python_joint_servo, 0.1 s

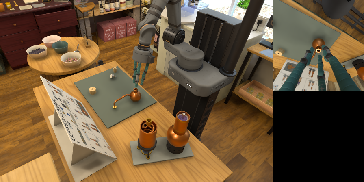R joints 91 -99 7 139 5 23 -78, 351 -98 964, 23 10 -97, -92 35 -18, 36. Torso joints 766. Base. Camera 827 571 1641, -43 -61 -67, -83 56 1
arm.servo_j([1.595, -1.728, 0.120, 2.429, 0.086, 0.409, -1.361])
arm.gripper.move(0.036)
torso.move(0.766)
base.move(0.000, 0.000, 0.000)

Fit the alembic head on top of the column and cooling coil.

arm.servo_j([1.591, -1.718, 0.167, 2.430, 0.148, 0.364, -1.403])
arm.gripper.move(0.076)
